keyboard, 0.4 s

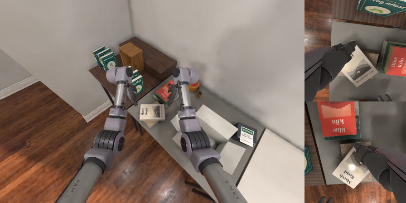R 51 588 426, -92 39 0, 39 92 0, 29, tips 56 104 75, 30 143 97, 5 153 102, -20 145 98, -44 120 88. L -46 587 428, 92 40 -1, 40 -92 -1, 30, tips 56 -104 74, 30 -143 97, 5 -154 102, -20 -145 97, -44 -123 85. Base. Head 0 58. Camera 837, 0 85 53, 100 0 0

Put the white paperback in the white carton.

R> d10 f57 s15 L> a8 f56 s15 l1 x1
